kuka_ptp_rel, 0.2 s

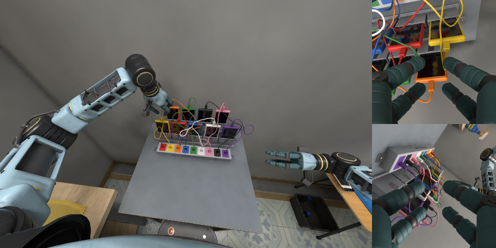R joints 11 73 -34 80 157 -80 -150, 410 -309 149, 10 97 -20, -59 22 78, 20, tips 18 -18 131, 19 18 131, -19 18 131, -19 -18 131. L joints 69 42 -56 108 64 -99 -46, 531 166 257, 35 -5 -93, 17 99 1, 19, tips 18 18 131, 19 -18 131, -19 -18 131, -19 18 131. Torso joints 745. Base. Camera 131 9 623, 66 8 -75, 13 -99 0

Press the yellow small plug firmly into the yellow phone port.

L: PTP_REL {A1 -3.67, A2 4.23, A3 0.21, A4 4.46, A5 -0.62, A6 2.29, A7 1.14}
L: GRIP(19.3)
